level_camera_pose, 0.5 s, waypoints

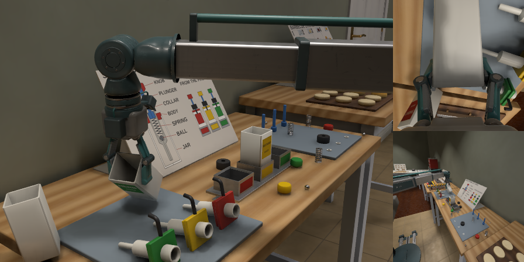R -130 319 756, 2 100 5, 94 -1 -34, 57. Base. Camera 425, 0 29 96, 100 1 0
R467580439502600505594499466057 B500500500

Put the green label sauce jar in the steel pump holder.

R467576447477574437594500465047
